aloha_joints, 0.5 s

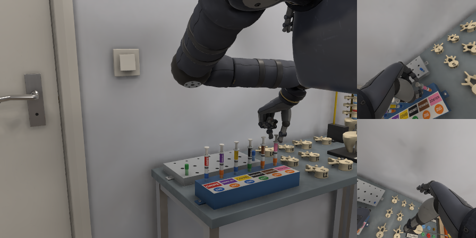R joints 91 50 -63 114 69 -96 57, 530 -206 438, 0 0 -100, 100 0 0, 96, tips 15 -12 123, 21 106 124, 4 106 125, -13 107 122, -28 104 102. L joints 63 1 -96 95 25 -96 104, 461 -95 111, 2 0 -100, -99 -17 -2, 12, tips 15 -28 124, 15 -66 125, 7 -45 71, -10 -40 64, -22 -39 58. Torso joints 751. Camera -328 466 367, 93 -30 -21, -31 -95 -2
[1.096, 0.022, -1.672, 1.650, 0.440, -1.676, 1.822, 0.13, 0.015, -0.028, 0.124, 0.015, -0.066, 0.125, 0.007, -0.045, 0.071, -0.010, -0.040, 0.064, -0.022, -0.039, 0.058, 1.594, 0.881, -1.108, 1.981, 1.205, -1.683, 0.989, 1.00, 0.015, -0.012, 0.123, 0.021, 0.106, 0.124, 0.004, 0.106, 0.125, -0.013, 0.107, 0.122, -0.028, 0.104, 0.102, 0.751]

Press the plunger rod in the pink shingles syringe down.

[1.132, 0.011, -1.689, 1.688, 0.430, -1.725, 1.850, 0.13, 0.015, -0.028, 0.125, 0.015, -0.065, 0.125, 0.007, -0.044, 0.073, -0.010, -0.040, 0.066, -0.022, -0.039, 0.059, 1.596, 0.881, -1.107, 1.981, 1.206, -1.684, 0.988, 1.00, 0.015, -0.012, 0.123, 0.021, 0.106, 0.124, 0.004, 0.106, 0.125, -0.013, 0.107, 0.122, -0.028, 0.104, 0.102, 0.750]
